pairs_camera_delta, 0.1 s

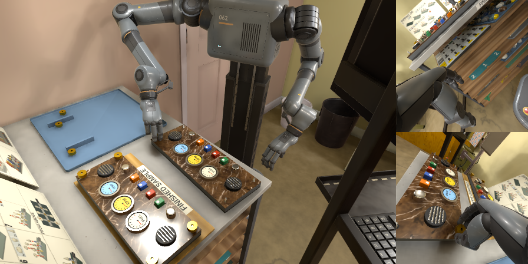R -156 11 987, -3 80 60, 21 59 -78, 19, tips 16 29 123, 25 64 124, 6 64 124, -13 40 64. L 322 115 1106, -2 80 60, 83 -32 45, 80, tips 17 2 123, 28 -94 124, 6 -95 125, -17 -96 121. Base. Camera 1533, 1 -80 -60

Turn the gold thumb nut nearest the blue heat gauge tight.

R: position x=+0 y=+0 z=+0 rotation rx=-0.1 ry=+7.6 rz=+5.7 grip=-15 thumb thumb_x=+4 thumb_y=+30 thumb_z=-11 index index_x=-1 index_y=-16 index_z=-5 middle middle_x=+0 middle_y=-14 middle_z=-5 ring ring_x=+0 ring_y=+0 ring_z=-3 | L: position x=+0 y=+0 z=+0 grip=+1 thumb thumb_x=+0 thumb_y=+0 thumb_z=+0 middle middle_x=+0 middle_y=+1 middle_z=+0 ring ring_x=+0 ring_y=+0 ring_z=+0
